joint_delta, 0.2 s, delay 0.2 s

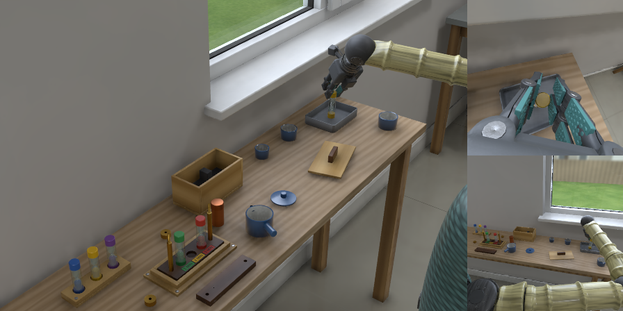R joints 111 85 76 99 62 73 56, 732 -749 108, 48 -38 -79, -62 -78 -1, 22. Torso joints 412. Camera 11 980 1001, 45 -72 -52, -85 -53 -1

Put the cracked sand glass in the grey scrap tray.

R502499501504498505503498
